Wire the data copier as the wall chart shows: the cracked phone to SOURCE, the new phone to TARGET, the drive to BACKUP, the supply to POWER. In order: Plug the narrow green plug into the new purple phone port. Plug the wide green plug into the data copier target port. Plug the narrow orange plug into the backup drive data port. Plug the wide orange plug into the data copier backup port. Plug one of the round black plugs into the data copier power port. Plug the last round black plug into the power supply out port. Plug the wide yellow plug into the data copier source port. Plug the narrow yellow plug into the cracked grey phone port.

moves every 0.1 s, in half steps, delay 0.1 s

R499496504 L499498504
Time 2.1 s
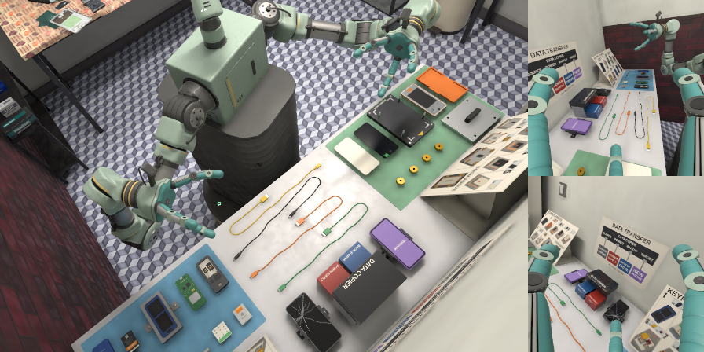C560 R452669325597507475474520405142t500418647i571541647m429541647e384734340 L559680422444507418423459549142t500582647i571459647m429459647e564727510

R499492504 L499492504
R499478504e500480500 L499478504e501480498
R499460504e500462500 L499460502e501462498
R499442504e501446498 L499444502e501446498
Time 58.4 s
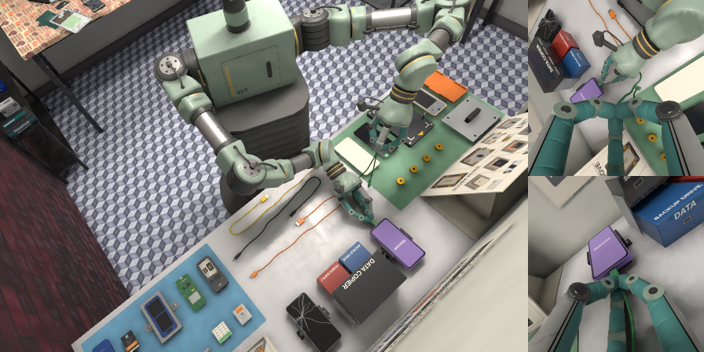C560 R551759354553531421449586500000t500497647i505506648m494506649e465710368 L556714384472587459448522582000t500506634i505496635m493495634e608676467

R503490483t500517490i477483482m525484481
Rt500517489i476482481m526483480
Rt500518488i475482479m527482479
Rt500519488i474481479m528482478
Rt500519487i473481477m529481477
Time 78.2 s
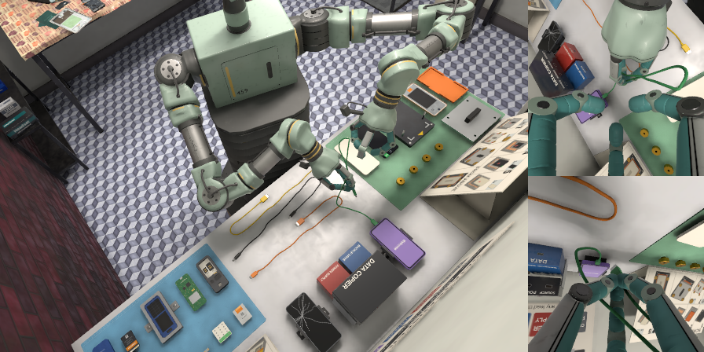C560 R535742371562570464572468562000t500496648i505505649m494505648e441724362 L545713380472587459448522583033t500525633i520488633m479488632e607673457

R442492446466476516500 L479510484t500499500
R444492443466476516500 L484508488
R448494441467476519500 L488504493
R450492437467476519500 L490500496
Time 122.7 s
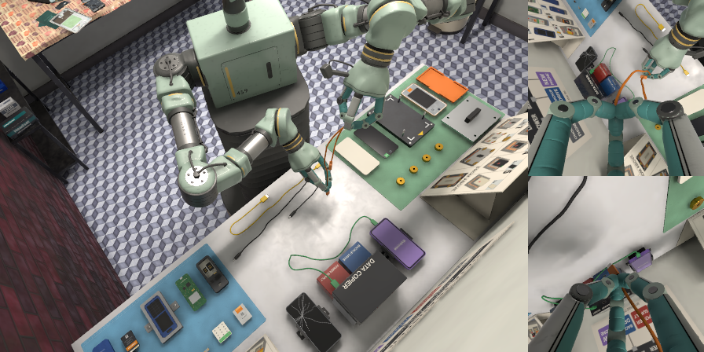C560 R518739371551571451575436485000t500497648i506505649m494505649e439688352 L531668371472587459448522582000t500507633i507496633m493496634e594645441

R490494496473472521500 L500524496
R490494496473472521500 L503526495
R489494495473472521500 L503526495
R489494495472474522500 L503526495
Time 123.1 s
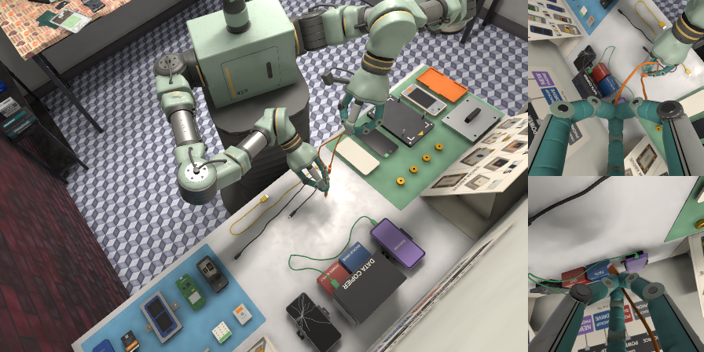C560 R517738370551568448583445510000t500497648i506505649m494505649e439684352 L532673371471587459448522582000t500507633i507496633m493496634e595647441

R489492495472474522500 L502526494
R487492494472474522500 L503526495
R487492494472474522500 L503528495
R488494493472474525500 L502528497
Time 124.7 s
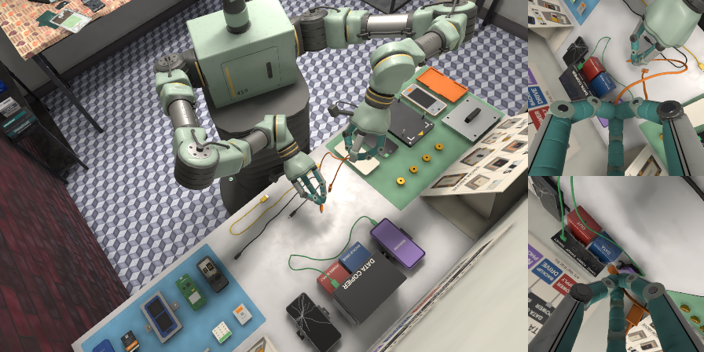C560 R514737359546560434564529571000t500497648i506505649m494505649e443668355 L536694366471587459448522582000t500507633i507496633m493496634e599660439

R506518475475480532500 L501526498
R506522475477480533500 L501526498
R506524475477480533500 L499526497
R507524474477480533500 L499528497
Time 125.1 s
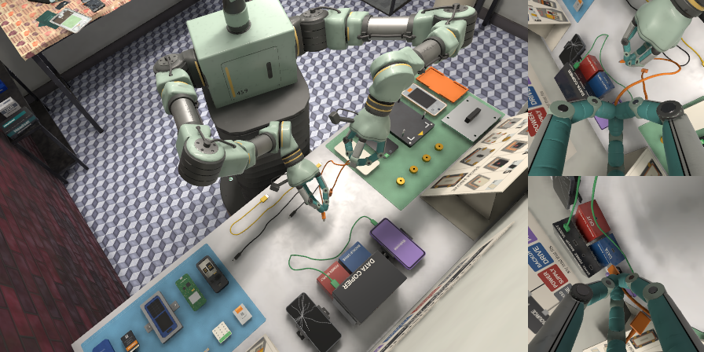C560 R515741354543558431547551572000t500497648i506505649m494505649e447667356 L536700365471586459448522582000t500507633i507496633m493496634e600664439

R508526477477480533500 L499526497
R508526477479480534500 L500526500
R509528478479482534500 L500524500
R511528476479482534500e517528503 L500522500
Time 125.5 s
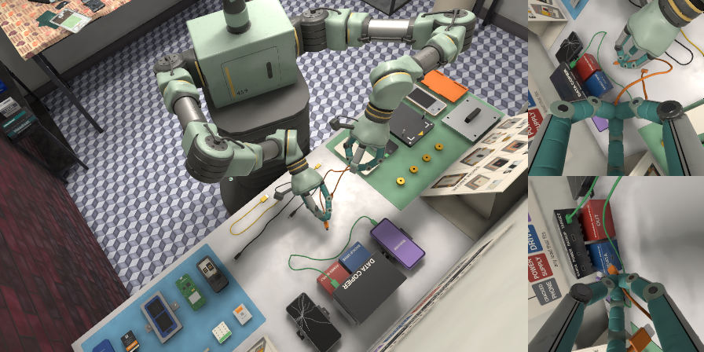C560 R517746349540557428525569568000t500497648i506505649m494505649e451668358 L537705365471587459448522582000t500507633i507496633m493496634e601667439

R511528479480482535500e511540498 L498520499
R511528479480482535500e500554493 L497518501
R512524481480482535500e500556493 L496512500
R512528484482482536500e500558496 L497512501
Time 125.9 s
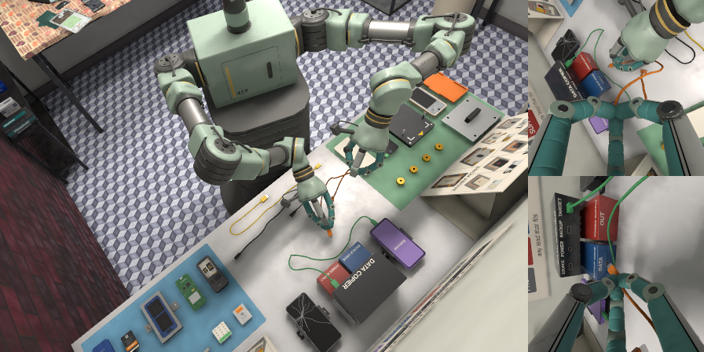C560 R519751345536556425502580560000t500497648i506505649m494505649e454673358 L537709364471586459448522582000t500507633i507496633m493496634e601669439

R512520484481482538500e504548498 L497506501e501506498
R511522486481482538500e510540504 L499506502e499512494
R510516488481482538500e510538504
R510514488484482537500e511530505 Le500510496
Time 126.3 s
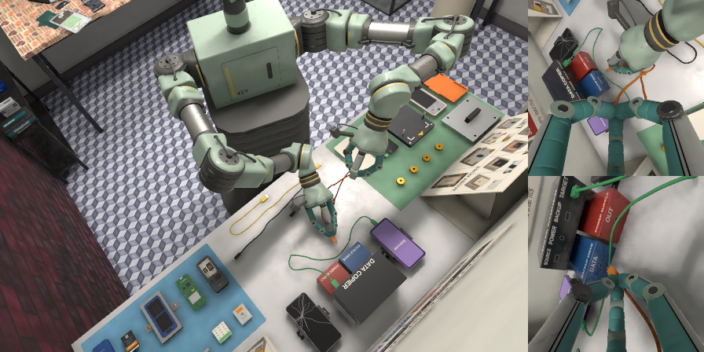C560 R522756342532555422476584549000t500497648i506506649m494505649e455682358 L537711364471587459448522582000t500507633i507496633m493496634e601671439

R510512488485484535500e516520508
R510506488486486529500e516514508 Le499498497
R507506493490490520500e508518505
Re503508502
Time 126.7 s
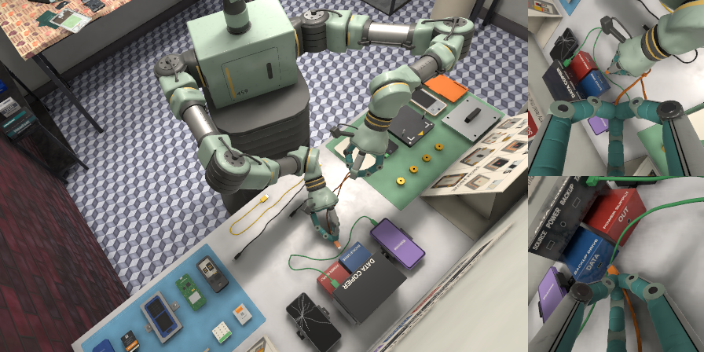C560 R524759339528553420454580537000t500497648i506506649m494505649e457686359 L537712364472587459448522582000t500507633i507496633m493496634e601672439

L496498502
R496498502500500500500
hold
hold
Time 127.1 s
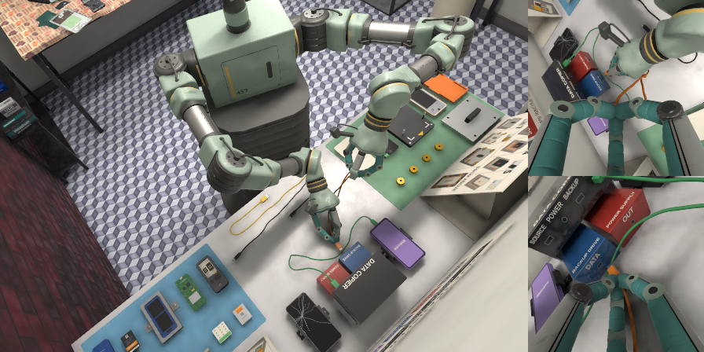C560 R524759338527553420449579535000t500497648i506506649m494505649e458687360 L537712364472587459448522582000t500507633i507496633m493496634e601671439

hold
hold
L496496502
L494496501
hold
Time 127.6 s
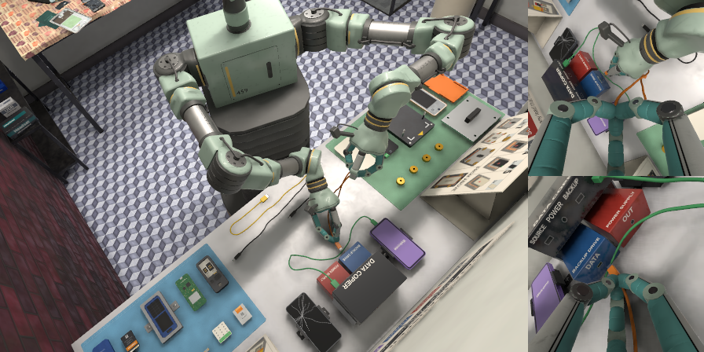C560 R524759338527553420449579535000t500497648i506506649m494505649e458686360 L537712364471586459448522582000t500507633i507496633m493496634e601671439

hold
hold
R499498502501490498500
R498496499502478497500
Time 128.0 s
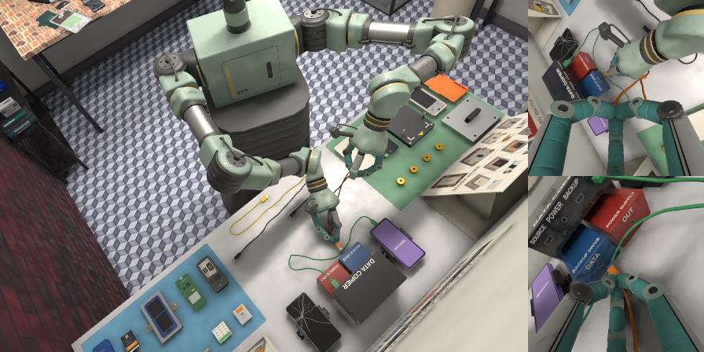C560 R524759338527553420449579535000t500497648i506506649m494505649e458686360 L537711364471587459448522582000t500507633i507496633m493496634e601671439

R498496496504472493500
R498494496504472493500
R498496499503480495500
hold
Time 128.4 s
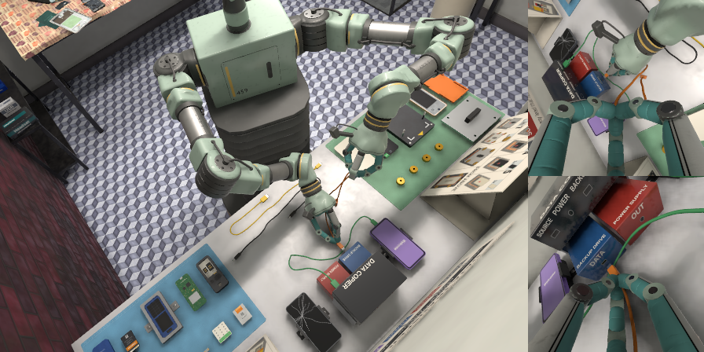C560 R525759338541554427447580529000t500497648i506506649m494505649e451685356 L537711364471587459448522582000t500507633i507496633m493496634e601671439

hold
hold
hold
hold
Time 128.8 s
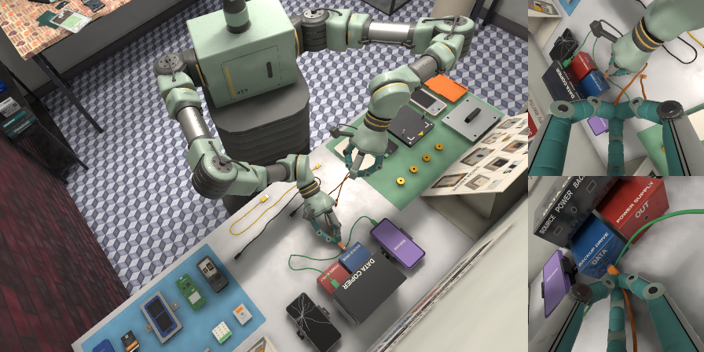C560 R525759338543554428446580528000t500497648i506506649m494505649e450684356 L537712364471586459448522582000t500507633i507496633m493496634e601671439

hold
hold
R497498501
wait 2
R499496497
R502496494501500498500
R504496490
R505496492
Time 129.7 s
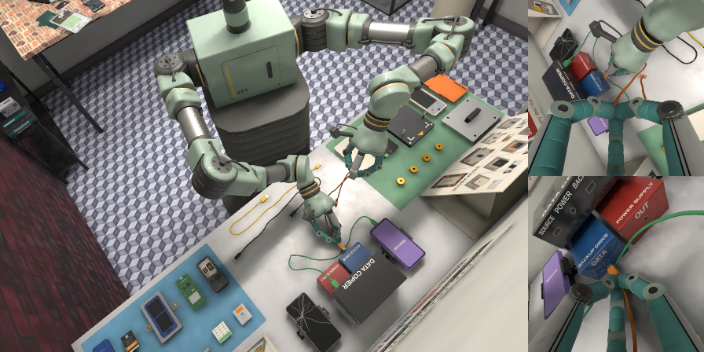C560 R525759337543554428447580528000t500497648i506506649m494505649e449684356 L537711364471587459448522582000t500507633i507496633m493496634e601671439

R505496492500498500500
R506496494
R504496493t500521487
R505496492
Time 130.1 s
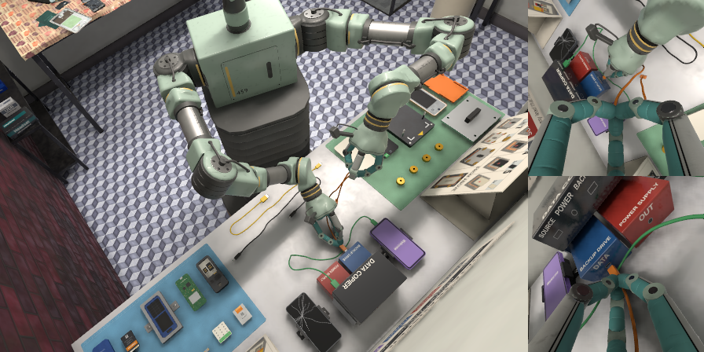C560 R527759336544555429447580528000t500497648i506506649m494505649e449684356 L537711364471586459448522582000t500507633i507496633m493496634e601671439

hold
hold
Rt500516490i480485485m523484483
Rt500513492i484487488m519487486
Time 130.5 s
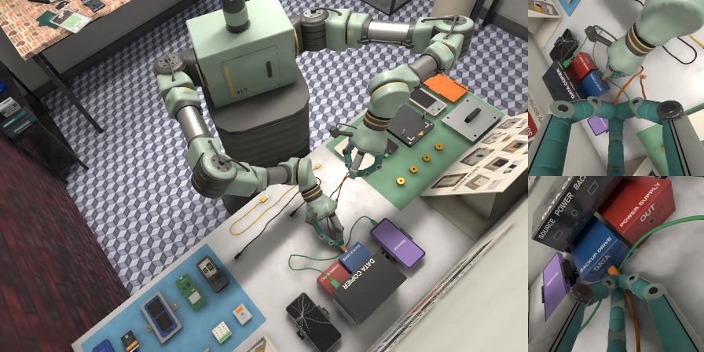C560 R527759335544555429446579529000t500498647i505507648m494506649e450684356 L537711364472586459448522582000t500507633i507496633m493496634e601671439

Rt500512493i485488489m519487488
Rt500513492i484487488m520486486
Rt500514492i483486487m521485485
R504496493t500515491i482485486m522485484
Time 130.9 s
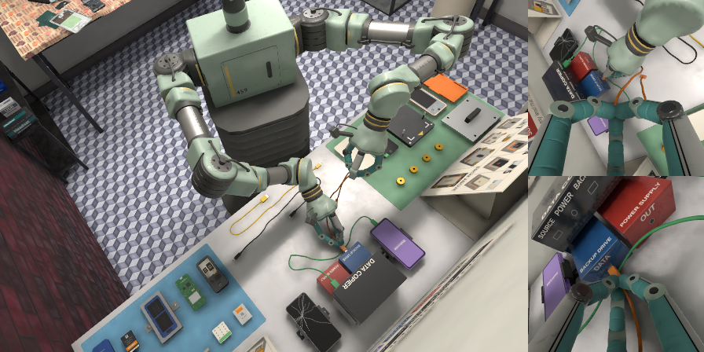C560 R527759335544555429446579529000t500498647i505507648m494506650e450684356 L537711364471586459448522582000t500507633i507496633m493496634e601671439

R505494492t500516491i481485485m523484483
R507494488i480484485
R509492486t500511494i486487490m518487488
R511492486t500507496i491490494m513490492
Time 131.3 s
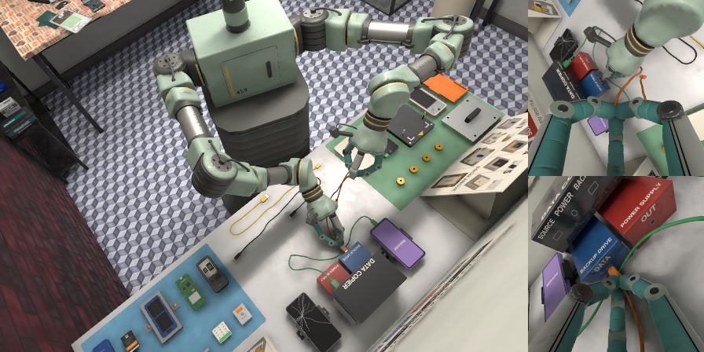C560 R527759335544556429446579529000t500499647i505508648m494507650e450684356 L537711364472586459448522582000t500507633i507496633m493496634e601671439

R511492486
hold
R509492486
hold
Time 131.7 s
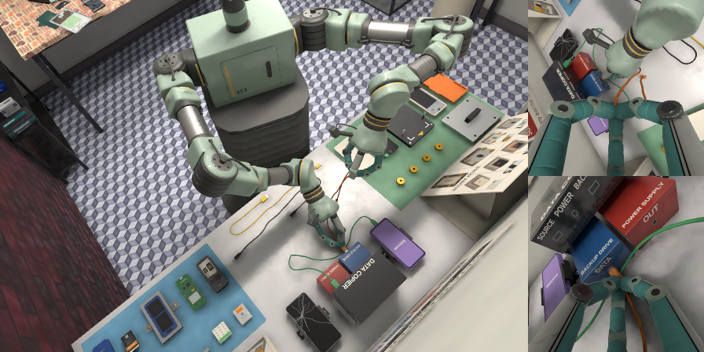C560 R528759334544556430446579529000t500499647i503511648m493507650e450684356 L537711364471586459448522582000t500507633i507496633m493496634e601671439

R505490489497500498500
hold
hold
R506488487
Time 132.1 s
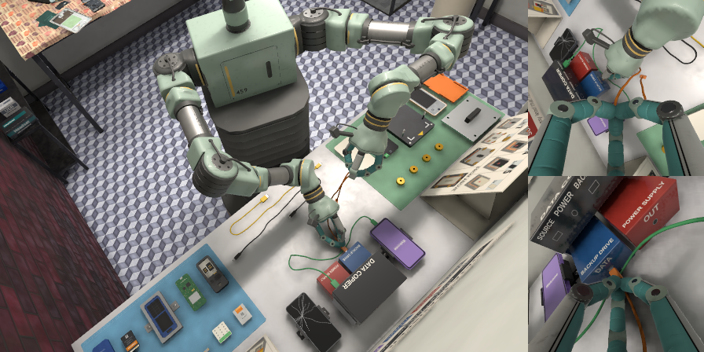C560 R528759334543556430446579530000t500499647i503512648m493507650e450684356 L537711364471586459448522582000t500507633i507496633m493496634e601671439

R507484485
R506482483
R506482483
R506484483
Rt500506497
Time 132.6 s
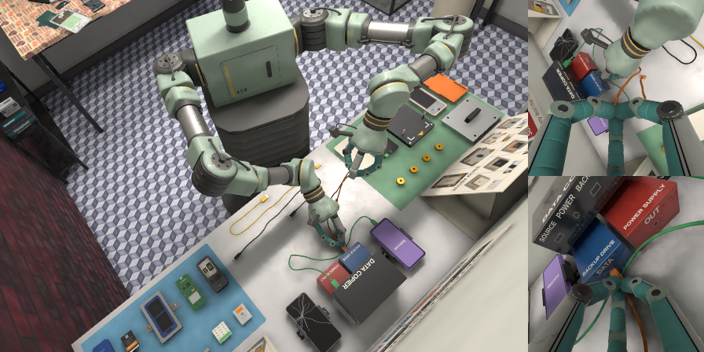C560 R528758334543557430446579530000t500499646i503513648m493508650e450683356 L537711364472586459448522582000t500507633i507496633m493496634e601671439

Ri493485494m514488491
Rt500508496i492485493m516488490
Ri491484492m517487489
Rt500509495i490484492m518487489
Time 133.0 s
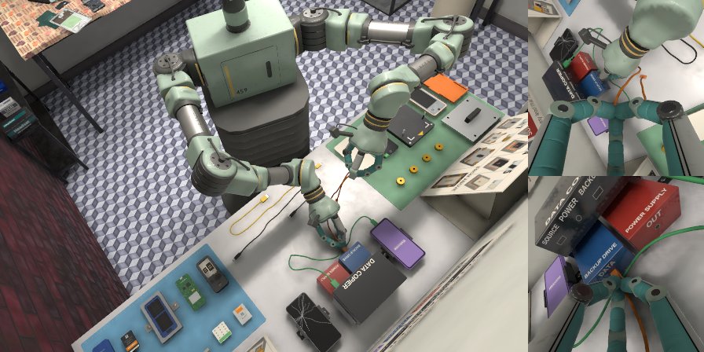C560 R528758333544556430446579530000t500499647i503512648m493507650e450682356 L537711364471586459448522582000t500507633i507496633m493496634e601671439

Rt500510495i489483491m519486488
Rt500511494i487483490m520485487
Rt500512493i486482489m521485486
Ri485481488m522484485
Rt500513492i484481487m523483484
Ri483480486m524483482
Rt500514491i482480485m525482481
Rt500515490i482479484m526482480
Rt500516490i481479483m527481479
Rt500516489i480478482m528481478
Rt500517489i479478481m529480477
Rt500517488i478477480m530480476
R504492490t500517489i479478481m529480477
R502496494i479478482m529480478 Lt500488491m516509486
R499500497t500516490m528480478 Li485509487
R498504503i480478483 Lm515509486
R497506505t500515490i480481483m527482479
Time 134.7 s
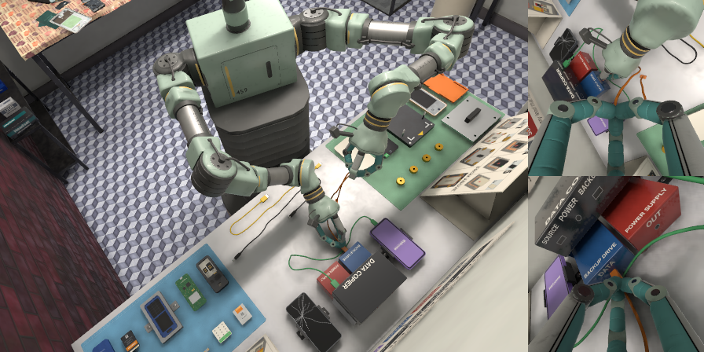C560 R528758333544556429446579529000t500500646i502511647m493507650e450683356 L537711364471586459448522582000t500507633i507496633m493496634e601671439

R497504505t500506494i488486489m517488486
Rt500492498i503495496m502498494 Lm515509487
Rt500485500i511500499m493503497 Lt500489491
Ri512503500m492505498
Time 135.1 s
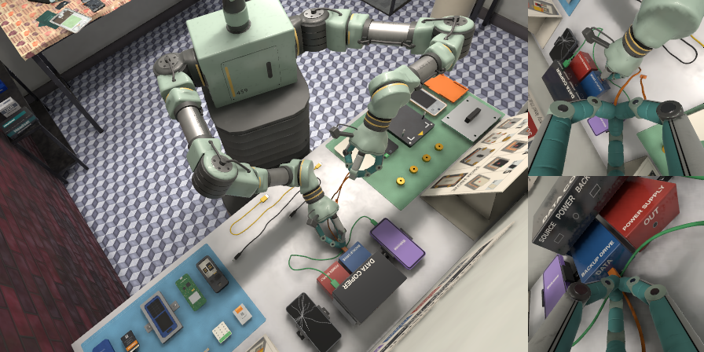C560 R528759334544555429446580528000t500496646i503508646m492504648e450684356 L537711364471587459448522582000t500506633i507496633m493496634e601671439

Ri512502501m492506499
Ri507501501m496504500
Ri502499501m499501501
R496494502
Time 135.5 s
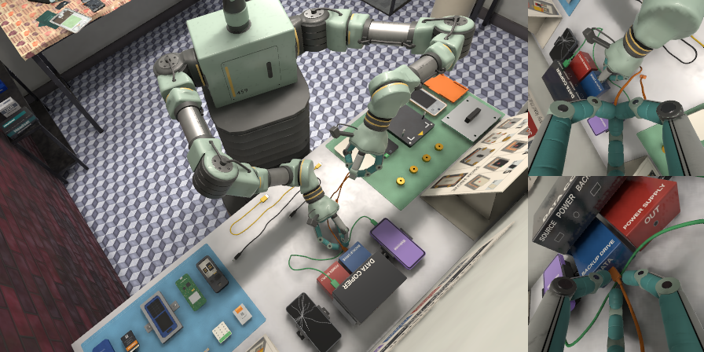C560 R528759334544555429447580528019t500484647i516509646m485509646e450684356 L537711364471586459448522582000t500507633i507496633m493496634e601671439

R494486506502500501500
R491476511505500503500t500493500i504503500m495503500
R486466515507500504500t500492500i505503500m494503500
R483464520507500507500i505503500 L498496503
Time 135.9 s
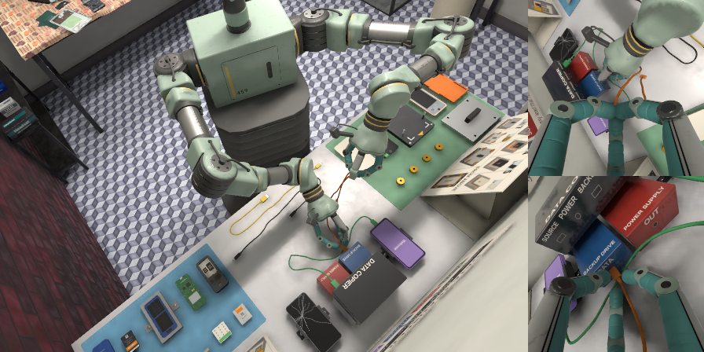C560 R528757335544556429446579529020t500482647i516509647m484509647e449682356 L537711364471587459448522582000t500507633i507496633m493496634e601671439

R479462522507500507500 L497496508
R476462527510504504500 L497494512
R470460533517510492500 L497492519
R465460540522518483500 L498490525
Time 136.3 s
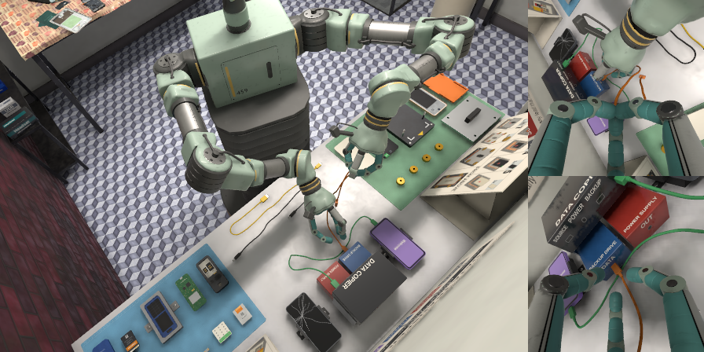C560 R524751338541561432443575533032t500476647i521512647m479512647e448674355 L537711365471587459448522582000t500507633i507496633m493496634e601671439

R462460542527524477500 L497490531
R463462543529526476500 L496490536
R464462541529526476500 L495490537
R467464541529524476500 L498490537
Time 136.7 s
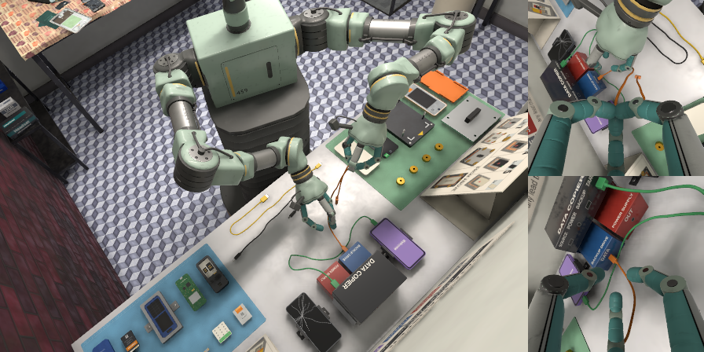C560 R518745345541566437458575551032t500476647i521512647m479512647e442670354 L537710370472586459448522582000t500507633i507496633m493496634e603670443

R466466538529524476500 L497490534
R468468536529526476500 L498492529
R470468536528526478500 L495492523
R471472534528526478500 L498494515
